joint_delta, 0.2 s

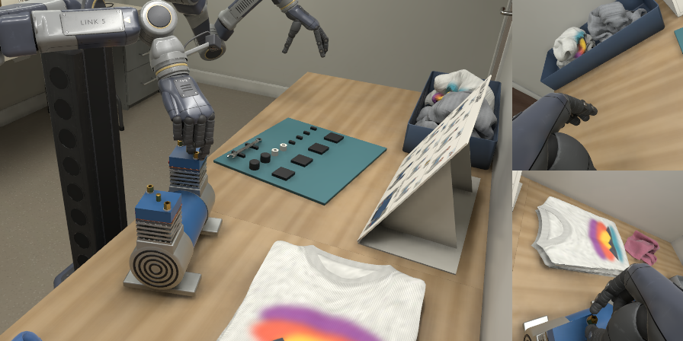R joints 77 93 -86 122 59 -82 77, 434 -328 990, 0 0 -100, 86 -51 0, 5, tips 12 32 124, 17 60 125, 6 45 63, -10 43 56, -22 42 51. L joints 93 47 -51 116 50 -98 5, 374 447 975, 0 0 -100, -97 -26 0, 96, tips 15 12 123, 21 -106 124, 4 -106 125, -13 -107 122, -28 -104 102. Torso joints 554. Base. Camera 857 -1070 1425, -33 81 -49, 91 40 5

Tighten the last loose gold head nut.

R509506516502518505474502t501499500i499501500m500499504r500498505l500498504 B500500500
